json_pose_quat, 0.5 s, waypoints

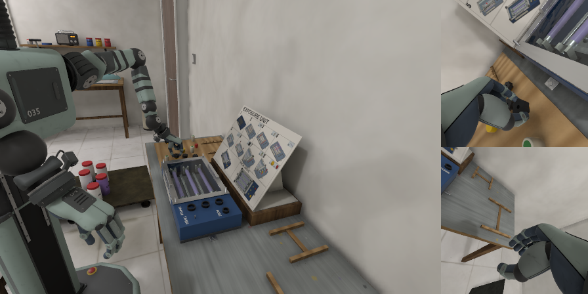R 445 -252 1039, 0 0 -100, 100 0 0, 35, tips 12 15 104, 17 62 105, 3 63 105, -10 63 102. L 323 458 858, 0 0 -100, -87 -50 0, 10, tips 13 -24 104, 13 -56 105, 6 -37 55, -8 -34 50. Base. Camera 695 -518 1376, -14 90 -42, 99 17 4
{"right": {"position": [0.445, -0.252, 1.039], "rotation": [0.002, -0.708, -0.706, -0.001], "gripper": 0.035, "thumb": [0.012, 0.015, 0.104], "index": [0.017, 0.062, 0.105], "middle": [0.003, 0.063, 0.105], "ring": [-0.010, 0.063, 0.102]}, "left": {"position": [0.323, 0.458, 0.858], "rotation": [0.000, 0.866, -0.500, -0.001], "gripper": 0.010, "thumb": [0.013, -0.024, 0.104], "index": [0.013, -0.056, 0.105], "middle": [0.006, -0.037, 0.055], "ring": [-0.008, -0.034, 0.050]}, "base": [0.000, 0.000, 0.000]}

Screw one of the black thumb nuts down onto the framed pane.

{"right": {"position": [0.442, -0.250, 1.039], "rotation": [0.003, -0.712, -0.702, -0.003], "gripper": 0.036, "index": [0.016, 0.062, 0.105]}, "left": {"position": [0.331, 0.459, 0.868], "rotation": [-0.001, 0.868, -0.497, -0.001], "gripper": 0.000, "thumb": [0.014, -0.040, 0.099], "index": [0.015, -0.040, 0.100], "middle": [0.005, -0.037, 0.054], "ring": [-0.008, -0.034, 0.048]}, "base": [0.000, 0.000, -0.001]}
